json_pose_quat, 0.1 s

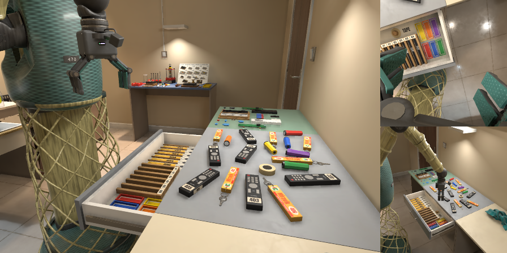R 634 -56 1120, 0 0 -100, 0 -100 0, 112. Base. Camera 1239 -292 1214, -71 64 -31, 67 74 -1
{"arm": {"position": [0.634, -0.056, 1.120], "rotation": [0.000, -1.000, 0.000, 0.001], "gripper": 0.112}, "base": [0.000, 0.000, 0.000]}

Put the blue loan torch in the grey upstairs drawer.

{"arm": {"position": [0.633, -0.055, 1.120], "rotation": [0.000, -1.000, 0.000, 0.000]}, "base": [0.014, 0.001, 0.127]}
